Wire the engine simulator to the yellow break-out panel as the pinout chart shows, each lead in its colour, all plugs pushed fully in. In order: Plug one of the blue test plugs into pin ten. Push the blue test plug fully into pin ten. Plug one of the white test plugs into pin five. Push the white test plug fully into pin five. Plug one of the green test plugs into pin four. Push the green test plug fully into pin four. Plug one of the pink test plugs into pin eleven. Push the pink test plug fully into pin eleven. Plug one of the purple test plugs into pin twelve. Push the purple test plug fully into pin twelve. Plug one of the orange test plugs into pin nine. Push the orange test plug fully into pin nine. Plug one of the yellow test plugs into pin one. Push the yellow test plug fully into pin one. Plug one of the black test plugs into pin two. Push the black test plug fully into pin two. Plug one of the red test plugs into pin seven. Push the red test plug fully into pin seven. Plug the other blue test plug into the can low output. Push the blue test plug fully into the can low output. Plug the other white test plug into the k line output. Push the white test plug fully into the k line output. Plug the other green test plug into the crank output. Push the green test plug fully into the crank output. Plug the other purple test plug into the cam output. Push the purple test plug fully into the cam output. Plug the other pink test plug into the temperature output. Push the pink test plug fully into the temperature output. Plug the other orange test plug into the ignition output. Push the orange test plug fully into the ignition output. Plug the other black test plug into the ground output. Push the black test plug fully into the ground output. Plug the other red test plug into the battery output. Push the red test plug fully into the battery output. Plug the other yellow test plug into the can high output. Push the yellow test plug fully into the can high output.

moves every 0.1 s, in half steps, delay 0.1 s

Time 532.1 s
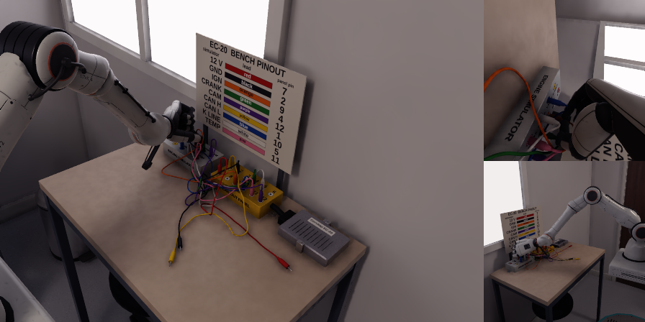C534 R475671536575549544449500586000t524555655i527577657m509561597r486557587l470557577e419562411

R499504496m500500496r500501496l500501497
R497510494498502502500
R497518494m500501497r499501497l500501498
R497528493
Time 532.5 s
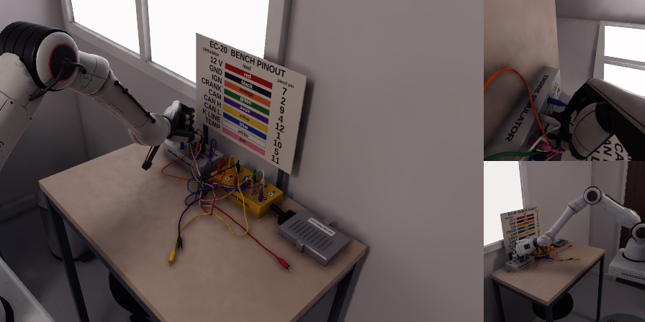C534 R475671536575550544450500586000t524556655i526577657m509561591r486558582l470558573e419563412

R496536491m500502498r499502498l500501499
R498546488
R497552486
R498554488
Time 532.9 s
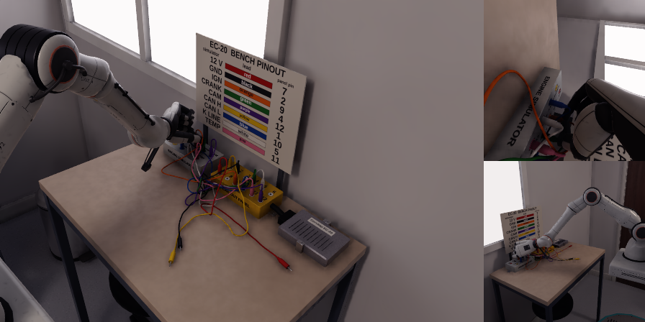C534 R475673536575549545450498586000t521556654i526577656m509563589r486560580l469559572e420565413

R497558486
R497562486
R497562486492500502500
hold
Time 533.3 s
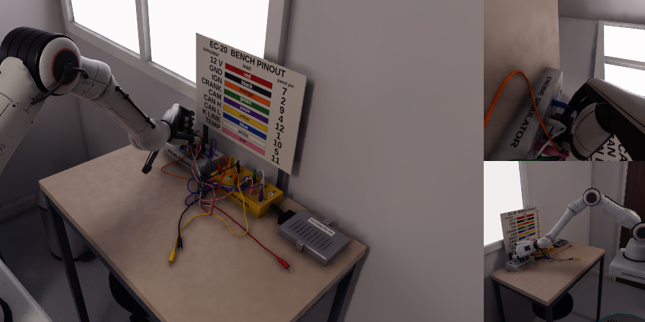C534 R475673536575548546449497586000t520556654i526577656m509563589r486560580l469560572e420565413

hold
R497558486
R498540488
R498520490
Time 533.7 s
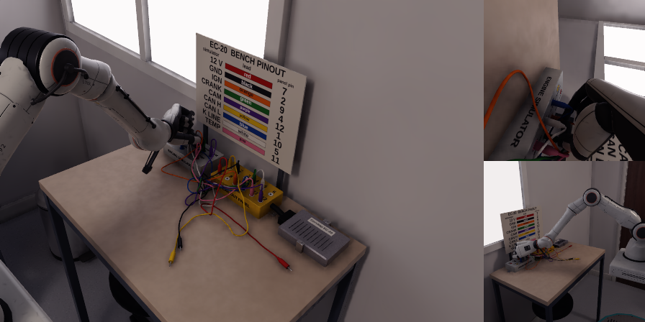C534 R475673536574549546449497586000t520556654i526577656m509563589r486560580l469560572e420565413

R498504490
R500492492t507525486i505476485m500501500r500502500
R499490494t506518490i504483489m500500503r500500502l501499502
R499490494t503504496i501497496m500499508r500498509l501498504
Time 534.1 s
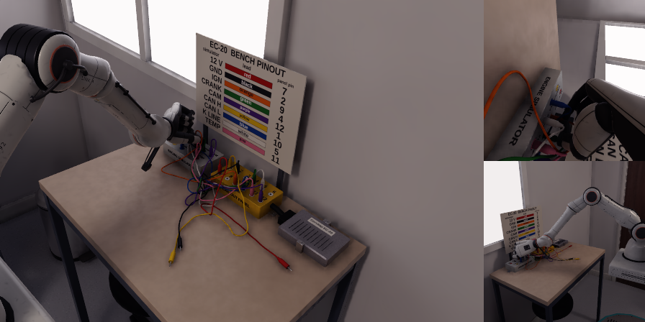C534 R475673536574551544449499586000t522556655i526577657m509564589r486561580l469559572e420563412

Rt502494500i499507500m500496511r500498507l501497509
Rt501492500i499508500m499499512r500498510l500498506
Rt500492501i499508501r500499507
Rt500494501i499503501m500500503r500499504l500500502
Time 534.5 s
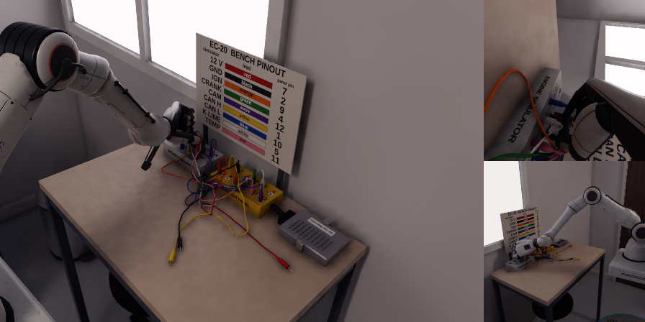C534 R475672536575550544449500586001t524550654i525584656m509561603r486557591l469556580e419562411

Rm500500502r500500502l501500502
Ri500499500l501500502
Rm500501501l501500502
R497492494
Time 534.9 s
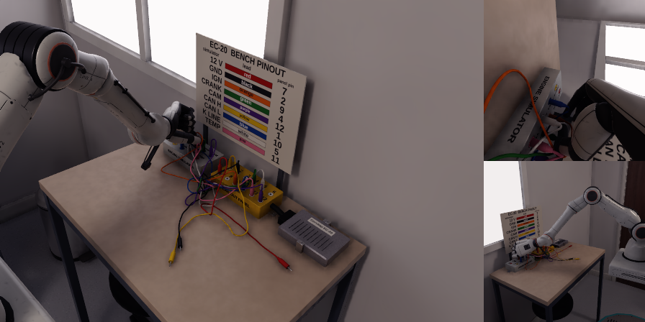C534 R475672536575550544449500586006t524546655i525586657m509561605r486557594l470556583e419562411

R492484491t501500500l500499502
R483472487502498500500t500501500
R476462482502496500500
R472454469507488503500
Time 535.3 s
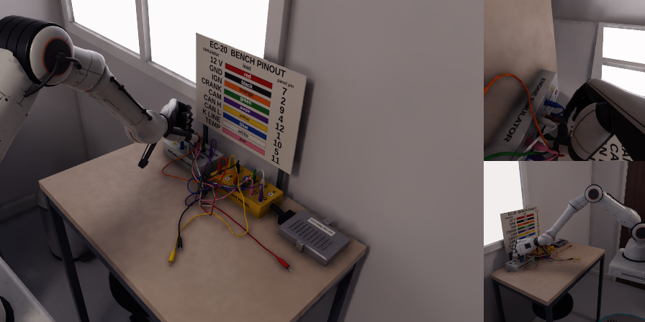C534 R471667533574550545448499585005t525547655i525586657m509562605r486557594l469555585e417558408

R471454453509482506500t499500500
R477466433510474510500t500501500
R487480421509470515500
R498498407505466524500
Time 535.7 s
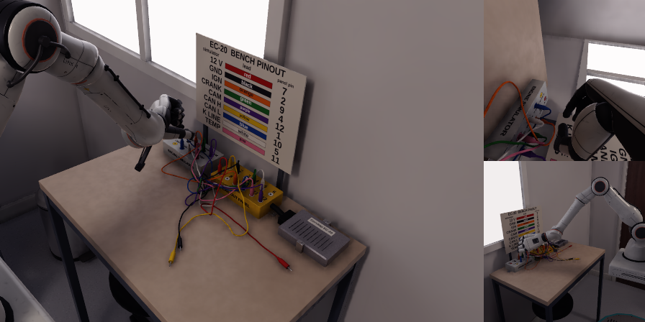C534 R466659521561550561434490575004t524548655i525586657m509562605r486557594l469555585e420548397

R508510395501464528500
R515518385496462531500
R515520387488462531500
R516520391481460530500
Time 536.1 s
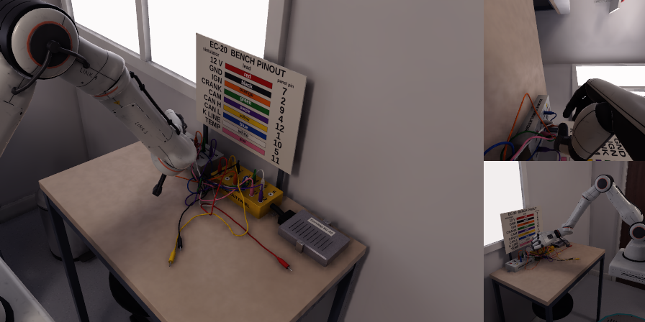C534 R466662499531561573420476555004t525548655i525586657m509562605r486557594l469555585e432547388

R516518395474456525500
R516518401467456521500
R514516412462458513500
R511514420458460506500
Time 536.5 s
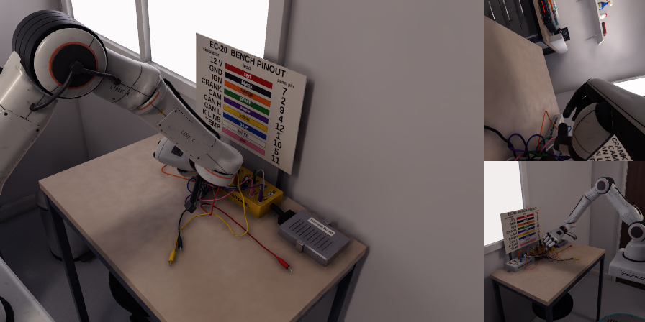C534 R467666478499578563409473533004t525548655i525586657m509562605r486557594l469555585e442551383

R510514427457460500500
R508512435455462497500
R507510440454464493500
R504510446453466489500
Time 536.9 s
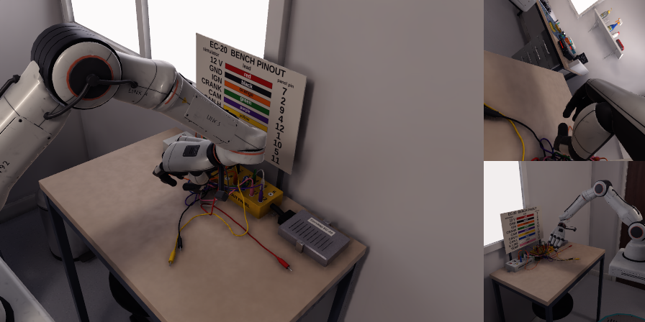C534 R469670462488593534402482513004t525548655i525586657m509562605r486557594l469555585e445556387

R502510449450468485500
R501516451450470485500
R500522449450470483500
R499528451454474484500
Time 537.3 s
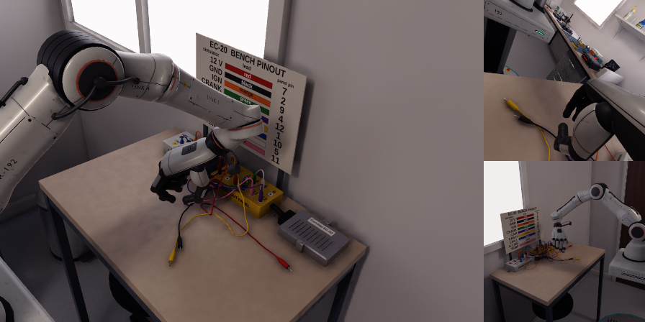C534 R470674449495600497400495494004t525548655i525586657m509562605r486557594l469555585e443561394

R500528457459478486500
R499526464465482488500
R499520476476488492500
R499512484487494494500
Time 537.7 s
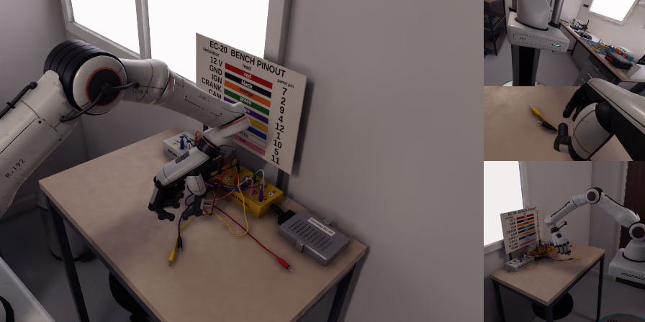C534 R470679440505596472402500481004t525548655i525586657m509562605r486557594l469555585e442567401

R500504492493498497500
hold
hold
hold
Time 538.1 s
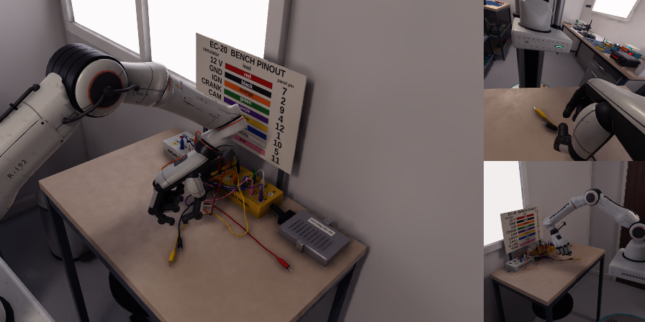C534 R470680439506595469402500480004t525548655i525586657m509562605r486557594l469555585e441568402

hold
hold
R497500496
hold
R498498498
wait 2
R500504492502504502500t500502500i500498500
